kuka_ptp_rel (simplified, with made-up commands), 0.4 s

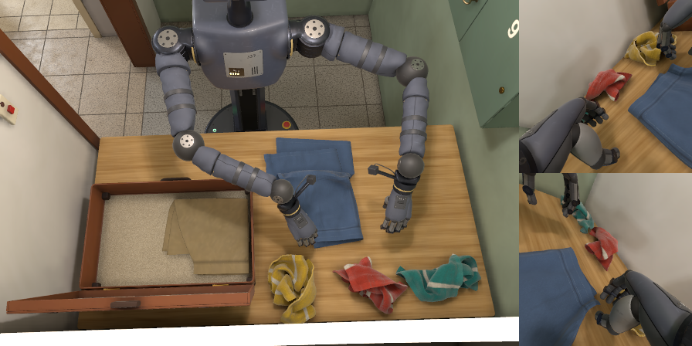R joints 82 -4 -94 59 61 -49 42, 633 164 75, 2 6 -100, 84 53 5, 22, tips 15 29 124, 21 65 125, 4 65 125, -13 66 122, -28 68 109. L joints 78 68 -82 83 85 -50 2, 612 424 112, 0 0 -100, -97 23 0, 54, tips 15 -12 124, 21 -81 125, 4 -82 125, -12 -82 121, -28 -84 109. Torso joints 652. Base. Camera 915 16 1402, -35 1 -94, 7 100 -2

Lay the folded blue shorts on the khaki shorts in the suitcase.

R: PTP_REL {A1 -0.11, A2 -3.25, A3 2.21, A4 -1.45, A5 -6.12, A6 -6.63, A7 10.85}
R: GRIP(21.5)
L: PTP_REL {A1 -0.01, A2 -0.05, A3 -0.02, A4 -0.01, A5 -0.07, A6 0.01, A7 0.06}
L: GRIP(54.5)
